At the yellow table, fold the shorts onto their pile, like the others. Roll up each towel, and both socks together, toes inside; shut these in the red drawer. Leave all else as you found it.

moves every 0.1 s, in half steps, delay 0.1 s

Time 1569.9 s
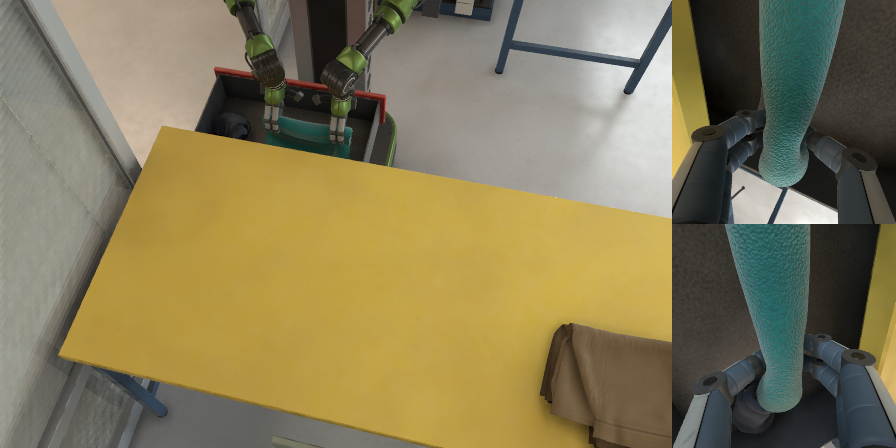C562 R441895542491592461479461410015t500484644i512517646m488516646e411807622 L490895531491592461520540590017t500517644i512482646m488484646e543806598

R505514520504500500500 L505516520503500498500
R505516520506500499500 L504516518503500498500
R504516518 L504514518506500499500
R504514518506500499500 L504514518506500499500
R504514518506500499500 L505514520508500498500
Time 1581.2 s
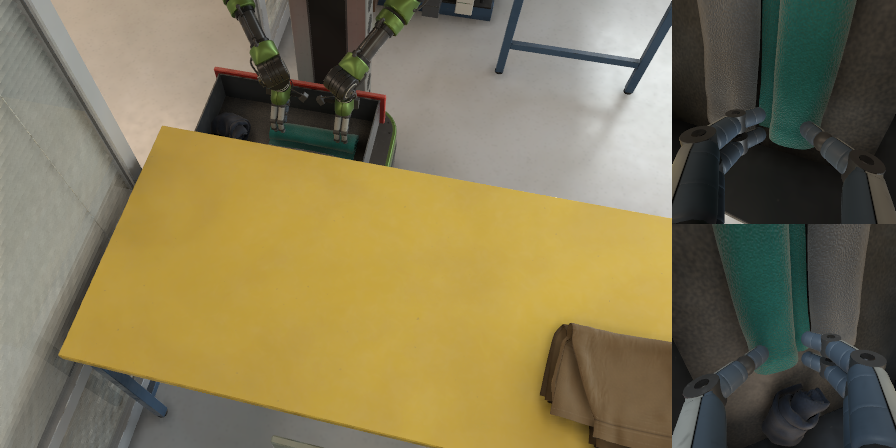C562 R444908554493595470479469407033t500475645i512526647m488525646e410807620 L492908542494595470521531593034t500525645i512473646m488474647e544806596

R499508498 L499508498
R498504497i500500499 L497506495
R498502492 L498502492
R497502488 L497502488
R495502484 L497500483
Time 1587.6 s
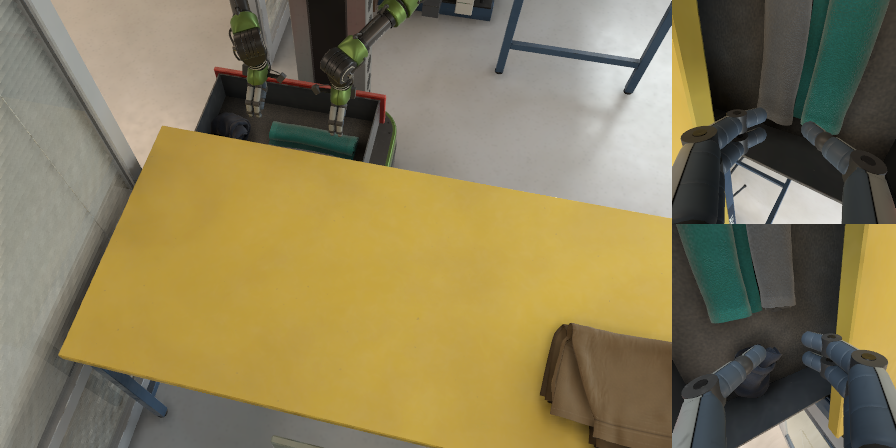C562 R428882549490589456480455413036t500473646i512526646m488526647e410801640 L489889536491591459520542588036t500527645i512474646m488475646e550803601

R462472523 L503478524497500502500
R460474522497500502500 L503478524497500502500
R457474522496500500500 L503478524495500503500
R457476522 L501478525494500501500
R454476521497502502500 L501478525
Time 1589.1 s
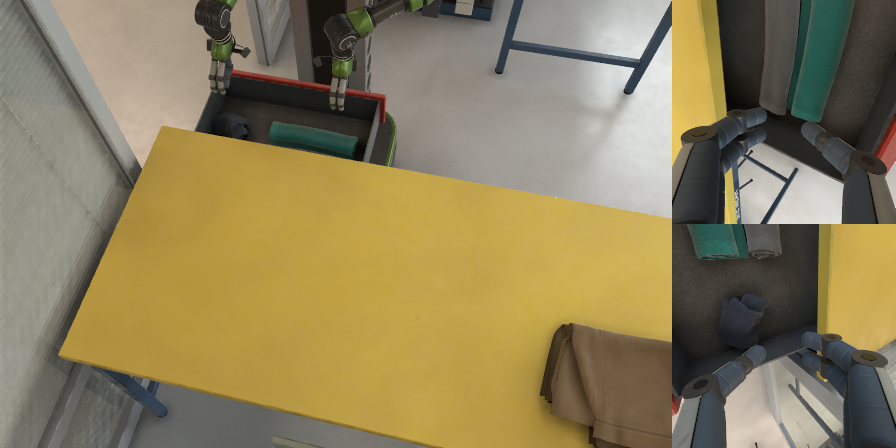C562 R404870560489586451481450416036t500473646i512526646m488526647e439794650 L490877550489587451519550585036t500527645i512474646m488475646e567798598

hold
R500500500
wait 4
L499500498
hold
hold
hold
B499500500
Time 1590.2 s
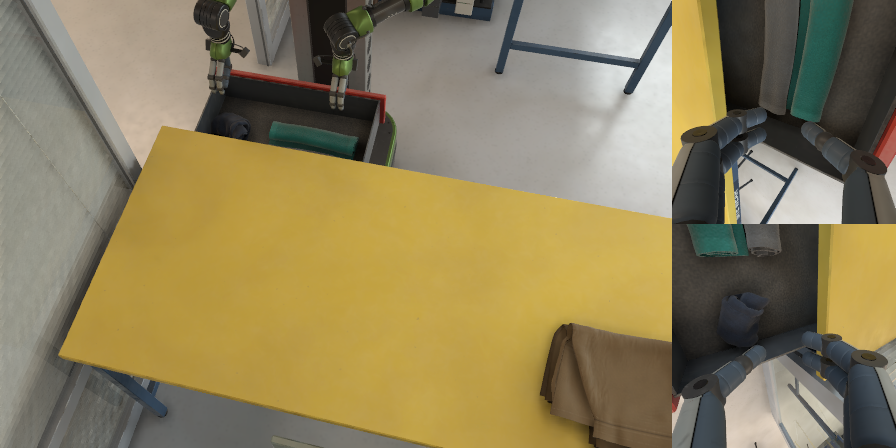C562 R403870560489586451481450416036t500473646i512526646m488526647e439794649 L490877550489587451519550585036t500527645i512474646m488475646e567798598

B491500500
B478500500
B469500500
B471500500
B484500500
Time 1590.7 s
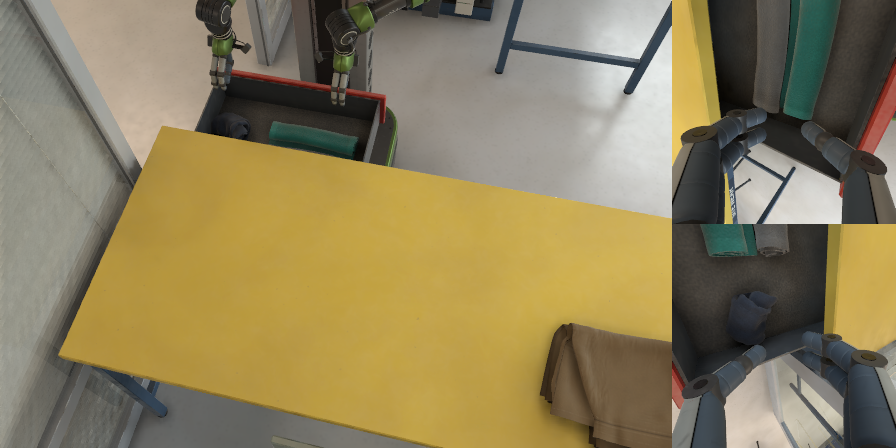C562 R405870566489587451481450416036t500473646i512526646m488526647e441794657 L491878556489587452519549585036t500527645i512474646m488475646e569798606

hold
L495504484500500500500
L494504483
hold
hold
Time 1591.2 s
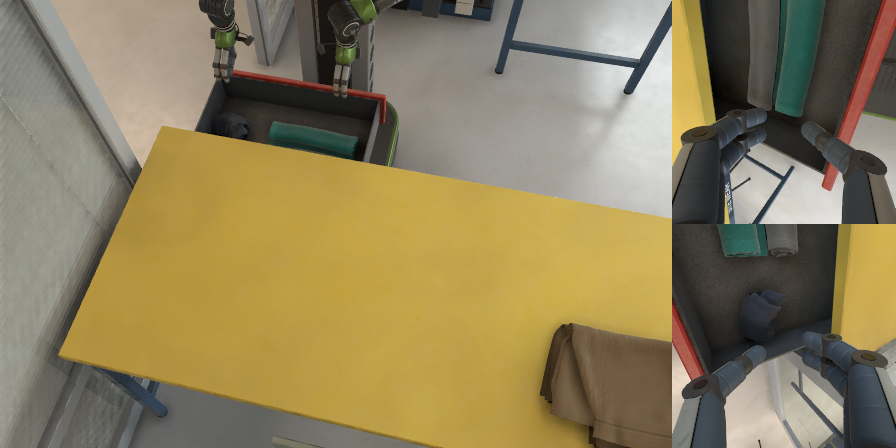C562 R406870570489587451481450416036t500473646i512526646m488526647e441794660 L492878560489587451519550584036t500527645i512474646m488475646e569798610

hold
hold
hold
hold
hold
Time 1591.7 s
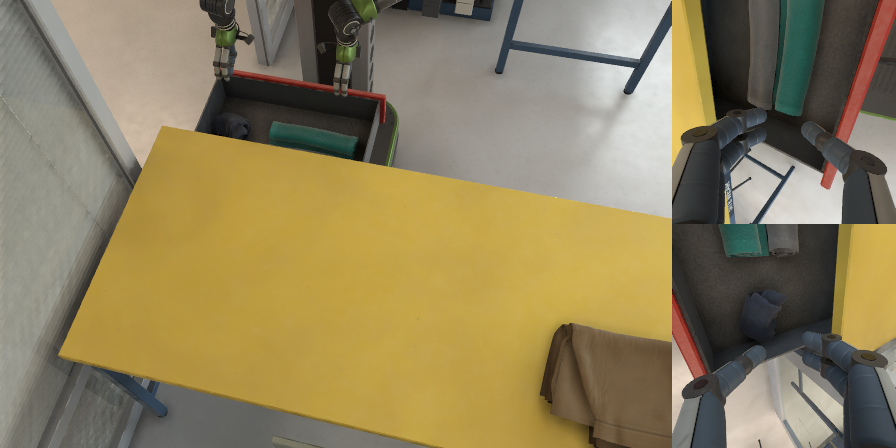C562 R406870572489586451481449416036t500473646i512526646m488526647e442794661 L493877562489586450519551584036t500527645i512474646m488475646e570798610

hold
hold
L501500509t500498500i500502500m500502500
L502500515t500495500i500504500m500505500
L502500522i500504500
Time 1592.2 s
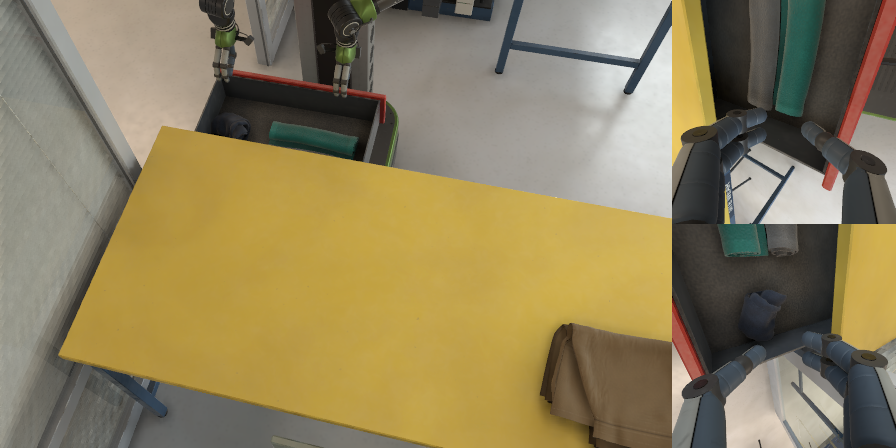C562 R406870571489586451481450416036t500473646i512526646m488526647e442794661 L492877561489586451519551584035t500527645i512475646m488475646e570798609

L502500529t500495500i500504500m500505500
L501500539t500495500i500504500m500505500
L503502547t500495500i500504500m500505500
L505504553502502499500t500495500i500504500m500505500
L505504553t500495500i500504500m500505500
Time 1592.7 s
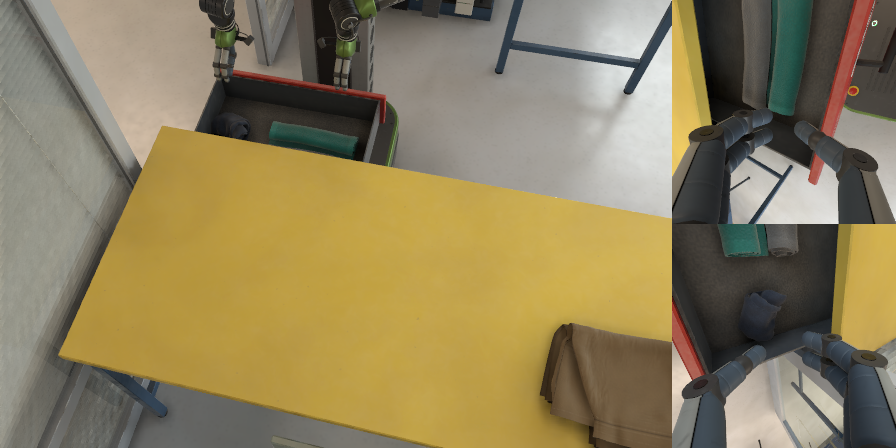C562 R406870571489586451481450416036t500473646i512526646m488526647e442794661 L493877568489586450519551584021t500519645i512480646m488482646e575796602

L502506553t500495500i500504500m500505500
L501508551t500495500i500504500m500505500
L500516549t500495500i500504500m500505500
L502524548500500500500t500495500i500504500m500505500
L500536547t500495500i500504500m500505500
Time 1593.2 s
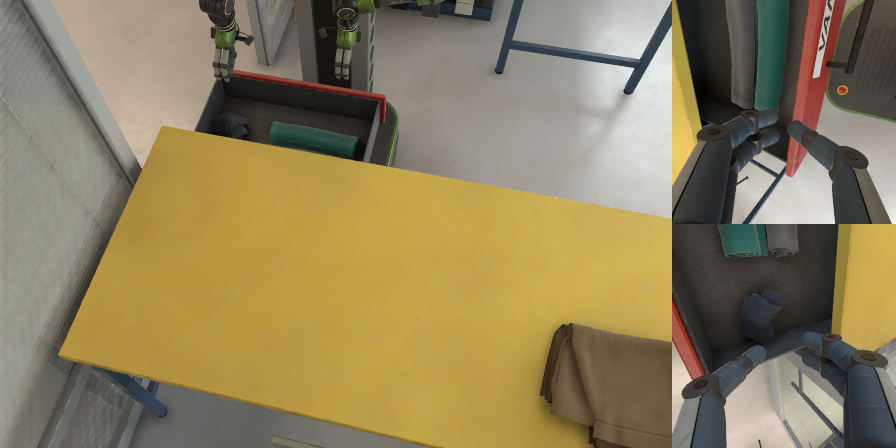C562 R406870571489586451481450416036t500473646i512526646m488526647e442794661 L493879579489586451520550584007t500511645i512486646m488489647e578796588

L502544546t500495500i500504500m500505500
L501550539498500501500i500504500m500504500
L501554532i500504500
L499554522498500501500i500504500
L500554512i500502500
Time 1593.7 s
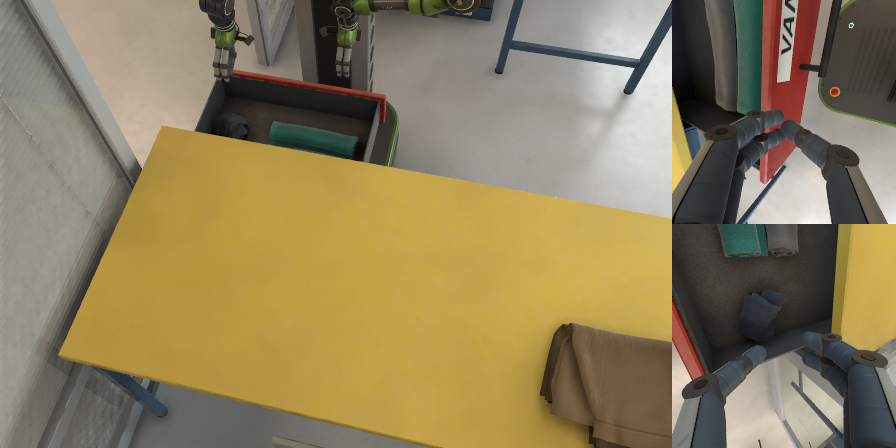C562 R406870571489586451481450416036t500473646i512526646m488526647e442794661 L493888587488586450519552583000t500506646i512492646m488495647e572798576

L499554506498500501500t500495498i500502499m500504498
L498554501t500490495i500505497m500508496
L500554500498500501500t500486492i500509495m500512494
L499556498497500502500t500492496i500505498m500508497
L501556497496500500500t500499500i500499500m500502499
